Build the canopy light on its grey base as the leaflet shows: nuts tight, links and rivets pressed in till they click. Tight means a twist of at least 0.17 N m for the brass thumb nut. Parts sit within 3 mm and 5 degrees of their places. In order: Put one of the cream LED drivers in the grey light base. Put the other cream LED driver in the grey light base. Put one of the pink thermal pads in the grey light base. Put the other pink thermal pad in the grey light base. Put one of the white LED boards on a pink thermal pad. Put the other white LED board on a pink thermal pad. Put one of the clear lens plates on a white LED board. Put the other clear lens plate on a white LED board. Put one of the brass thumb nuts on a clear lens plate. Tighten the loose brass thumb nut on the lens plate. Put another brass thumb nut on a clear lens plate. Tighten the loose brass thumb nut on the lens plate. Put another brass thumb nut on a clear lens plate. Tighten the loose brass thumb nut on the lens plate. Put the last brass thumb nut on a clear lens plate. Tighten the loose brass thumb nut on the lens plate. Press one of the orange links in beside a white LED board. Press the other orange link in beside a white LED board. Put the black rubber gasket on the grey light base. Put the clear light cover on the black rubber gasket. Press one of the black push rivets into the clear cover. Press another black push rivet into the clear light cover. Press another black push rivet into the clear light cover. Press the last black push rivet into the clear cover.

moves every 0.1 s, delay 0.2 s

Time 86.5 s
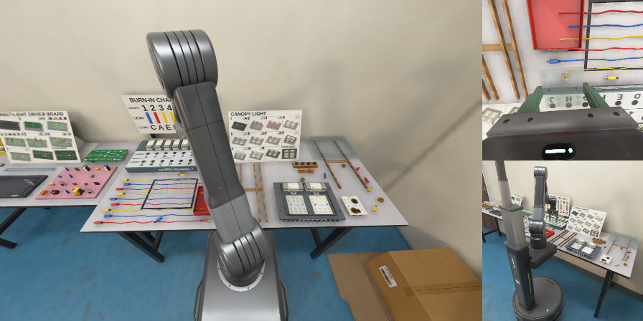C546 R470648391499600499400499493079e481520331 E500545

R561499496500501499500
R561499494
R561499491500501499500
R561499488
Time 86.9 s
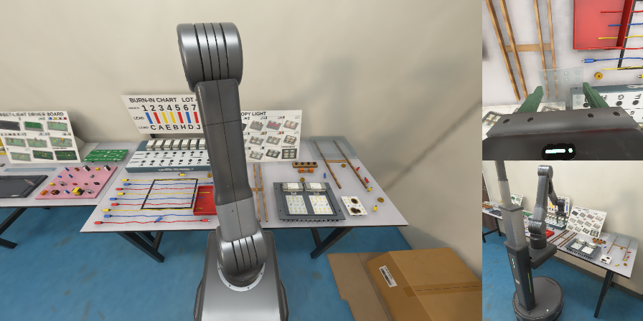C546 R494648390500600500400500494079e493518331 E500545

R560499485500501499500
R559500483
R559499481500501499500
R558499479500502499500
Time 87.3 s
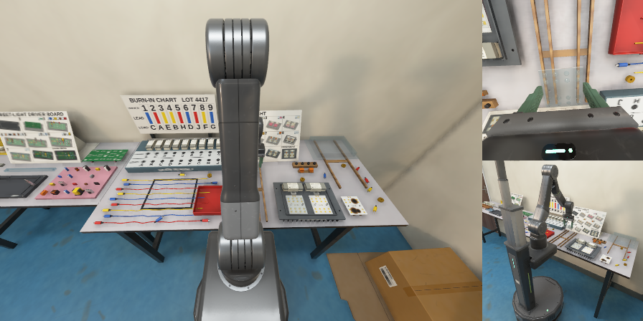C546 R521648384500600500400500495079e504516329 E500545

R557499476
R555500474
R553500472500501499500
R549499472
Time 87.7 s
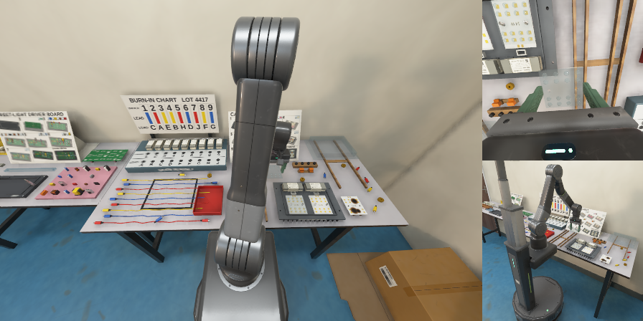C546 R546648374500600500400500497079e516516326 E500545

R538499476499501499500
R527499482
R519499488
R517500489
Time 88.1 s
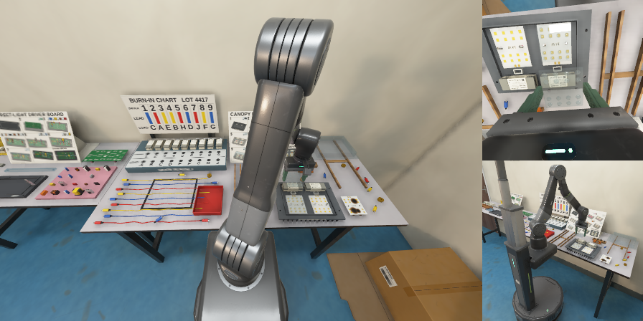C546 R565648363500600500400500499079e524517323 E500545

R525501483
R534503476500501500500
R538507473
R538511473500501499500
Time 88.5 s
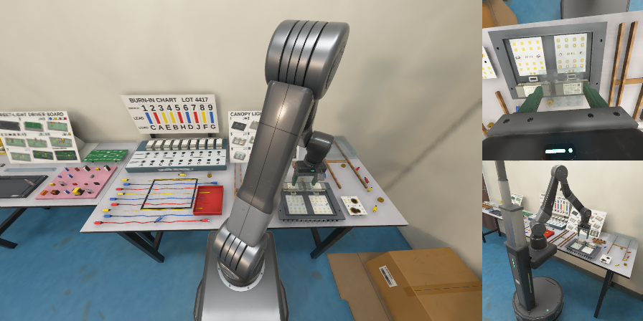C546 R576648356500600500400500499079e531518321 E500545

R532517477
R524523482
R514524490
R505521496
